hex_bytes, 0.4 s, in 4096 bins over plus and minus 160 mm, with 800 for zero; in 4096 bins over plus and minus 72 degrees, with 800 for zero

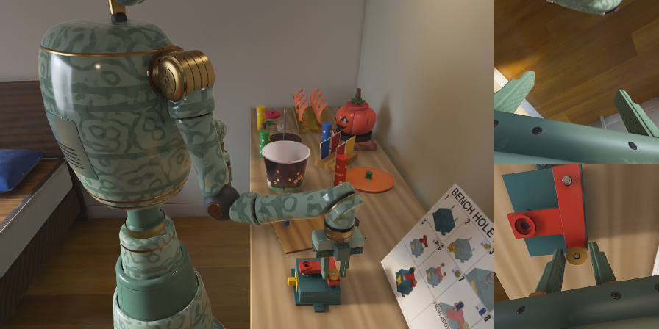R 193 680 690, 0 100 0, 99 0 11, 34. L -135 742 1253, 0 100 0, -72 0 69, 110. Base. Camera 773, -1 48 88, 100 3 0

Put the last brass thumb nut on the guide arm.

7F68067BA800800800B1D800800800800800800000800800800
